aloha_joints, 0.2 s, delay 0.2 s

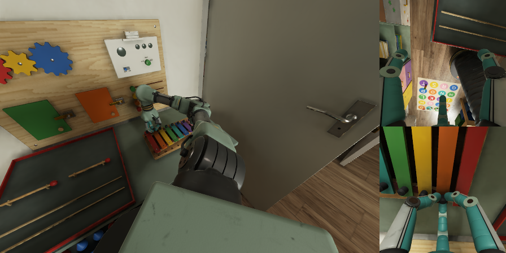R joints 29 69 -18 85 114 -124 22, 413 -574 62, 0 0 -100, 92 40 0, 8, tips 0 -12 146, 11 6 146, -10 6 146. L joints 113 19 -104 70 -105 113 -78, 577 117 291, 0 0 -100, 0 -100 0, 142, tips 0 82 147, 71 -41 147, -71 -41 147. Torso joints 247. Base. Head -75 41. Camera 48 -83 590, 20 -72 -66, -96 -27 0
[1.978, 0.332, -1.811, 1.218, -1.824, 1.969, -1.368, 1.00, 0.000, 0.082, 0.147, 0.071, -0.041, 0.147, -0.071, -0.041, 0.147, 0.507, 1.202, -0.322, 1.486, 1.983, -2.169, 0.383, 0.06, 0.000, -0.012, 0.146, 0.011, 0.006, 0.146, -0.010, 0.006, 0.146, 0.247, 0.000, 0.000, 0.000, -1.301, 0.723]

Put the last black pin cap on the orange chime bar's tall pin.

[1.978, 0.332, -1.811, 1.218, -1.824, 1.969, -1.368, 1.00, 0.000, 0.082, 0.147, 0.071, -0.041, 0.147, -0.071, -0.041, 0.147, 0.502, 1.200, -0.320, 1.485, 1.978, -2.164, 0.378, 0.00, 0.000, -0.001, 0.140, -0.005, -0.003, 0.136, 0.005, -0.002, 0.137, 0.247, 0.000, 0.000, 0.000, -1.299, 0.724]
